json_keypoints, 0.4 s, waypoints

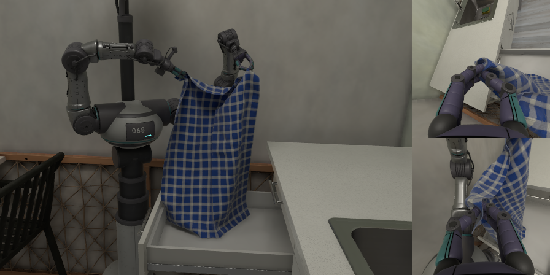R 160 147 1208, -12 86 -49, 97 0 -23, 0, tips 0 -6 97, 8 2 98, -8 2 98. L 274 362 1233, 80 6 -59, -31 -81 -50, 0, tips 0 5 96, 8 -1 97, -8 -2 97. Camera 1380 -451 1382, -83 48 -29, 49 87 2
{"right": {"points": [173.8, 42.9, 1266.8, 150.2, 146.5, 1210.2, 169.6, 146.5, 1205.5], "thumb": [0.0, -6.4, 96.8], "index": [7.6, 1.7, 98.0], "middle": [-7.6, 1.9, 98.2]}, "left": {"points": [178.0, 355.2, 1304.3, 271.2, 353.9, 1228.0, 277.4, 370.1, 1237.9], "thumb": [0.0, 4.6, 96.1], "index": [7.6, -1.4, 97.2], "middle": [-7.6, -2.3, 96.9]}}

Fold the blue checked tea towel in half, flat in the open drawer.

{"right": {"points": [151.2, 52.4, 1348.4, 127.9, 152.3, 1285.3, 147.1, 151.3, 1279.8], "thumb": [0.0, 14.3, 84.3], "index": [7.6, -15.7, 87.6], "middle": [-7.6, -15.5, 88.2]}, "left": {"points": [173.8, 417.0, 1349.7, 267.1, 440.1, 1277.2, 272.4, 453.6, 1291.1], "thumb": [0.0, -13.2, 85.1], "index": [7.6, 12.9, 88.9], "middle": [-7.6, 11.5, 89.2]}}
